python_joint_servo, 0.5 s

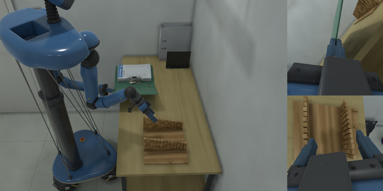R joints 65 -10 138 0 -85 -33, 247 -577 1000, 29 -62 -73, -60 -71 37, 94. L joints -22 -11 69 -54 68 -19, 341 -72 855, 28 -92 26, -35 -35 -87, 2. Torso joints 696. Base. Camera -586 -1259 2155, 54 50 -67, 68 -73 1
right.servo_j([1.135, -0.174, 2.411, -0.003, -1.486, -0.570])
right.gripper.move(0.094)
left.servo_j([-0.388, -0.196, 1.205, -0.940, 1.184, -0.328])
left.gripper.move(0.002)
torso.move(0.696)
base.move(0.000, 0.000, 0.000)

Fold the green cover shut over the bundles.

right.servo_j([1.133, -0.174, 2.410, -0.004, -1.486, -0.569])
left.servo_j([-0.364, -0.218, 1.285, -0.622, 1.196, 0.129])
left.gripper.move(0.000)
